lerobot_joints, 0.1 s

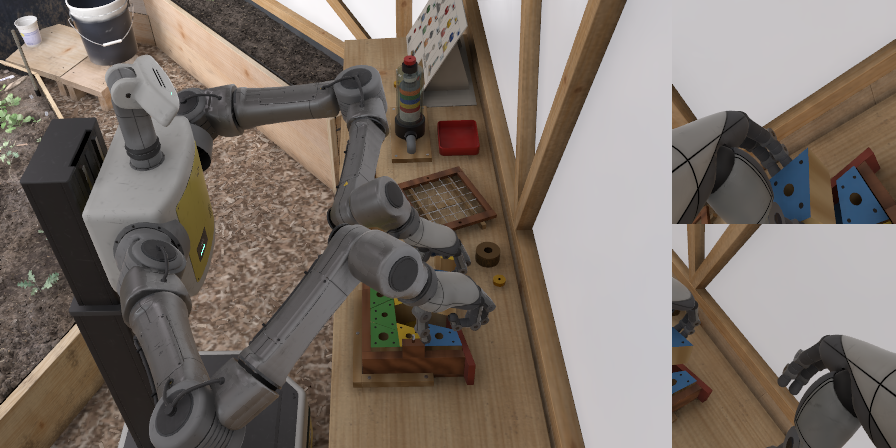R joints 65 85 -32 111 93 -80 24, 612 -384 342, 0 0 -100, 94 34 0, 66, tips 12 10 134, 25 92 135, 7 92 135, -11 43 71. L joints 99 20 -78 99 63 -93 105, 617 -152 199, 1 1 -100, -100 -10 -1, 52, tips 12 -12 134, 26 -81 135, 7 -79 135, -12 -47 60. Torso joints 647. Base. Camera 517 -1117 1268, -7 73 -69, 100 3 -7
{"right_j1.pos": 65.0, "right_j2.pos": 85.3, "right_j3.pos": -31.6, "right_j4.pos": 110.9, "right_j5.pos": 92.6, "right_j6.pos": -80.3, "right_j7.pos": 24.4, "right_grip.pos": 63, "right_thumb_x.pos": 12.0, "right_thumb_y.pos": 10.1, "right_thumb_z.pos": 133.8, "right_index_x.pos": 25.2, "right_index_y.pos": 91.8, "right_index_z.pos": 135.4, "right_middle_x.pos": 6.7, "right_middle_y.pos": 91.8, "right_middle_z.pos": 135.0, "right_ring_x.pos": -10.9, "right_ring_y.pos": 43.5, "right_ring_z.pos": 71.1, "left_j1.pos": 99.4, "left_j2.pos": 19.6, "left_j3.pos": -78.3, "left_j4.pos": 99.2, "left_j5.pos": 62.5, "left_j6.pos": -93.5, "left_j7.pos": 105.5, "left_grip.pos": 50, "left_thumb_x.pos": 12.3, "left_thumb_y.pos": -11.9, "left_thumb_z.pos": 133.9, "left_index_x.pos": 26.0, "left_index_y.pos": -81.1, "left_index_z.pos": 135.2, "left_middle_x.pos": 7.0, "left_middle_y.pos": -79.1, "left_middle_z.pos": 135.0, "left_ring_x.pos": -11.5, "left_ring_y.pos": -46.7, "left_ring_z.pos": 60.2, "t1.pos": 646.6, "forward.pos": 0.0, "left.pos": 0.0, "turn_left.pos": 0.0}

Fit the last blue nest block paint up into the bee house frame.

{"right_j1.pos": 65.0, "right_j2.pos": 85.3, "right_j3.pos": -31.6, "right_j4.pos": 110.9, "right_j5.pos": 92.6, "right_j6.pos": -80.3, "right_j7.pos": 24.4, "right_grip.pos": 63, "right_thumb_x.pos": 11.5, "right_thumb_y.pos": 9.8, "right_thumb_z.pos": 133.8, "right_index_x.pos": 25.2, "right_index_y.pos": 91.8, "right_index_z.pos": 135.4, "right_middle_x.pos": 6.7, "right_middle_y.pos": 92.0, "right_middle_z.pos": 135.0, "right_ring_x.pos": -10.9, "right_ring_y.pos": 43.6, "right_ring_z.pos": 70.8, "left_j1.pos": 97.5, "left_j2.pos": 19.0, "left_j3.pos": -79.7, "left_j4.pos": 99.5, "left_j5.pos": 60.4, "left_j6.pos": -92.6, "left_j7.pos": 106.5, "left_grip.pos": 36, "left_thumb_x.pos": 12.2, "left_thumb_y.pos": -35.4, "left_thumb_z.pos": 130.9, "left_index_x.pos": 24.7, "left_index_y.pos": -68.7, "left_index_z.pos": 133.1, "left_middle_x.pos": 5.9, "left_middle_y.pos": -67.7, "left_middle_z.pos": 131.8, "left_ring_x.pos": -11.0, "left_ring_y.pos": -46.0, "left_ring_z.pos": 60.6, "t1.pos": 646.7, "forward.pos": -0.1, "left.pos": 0.2, "turn_left.pos": 0.0}
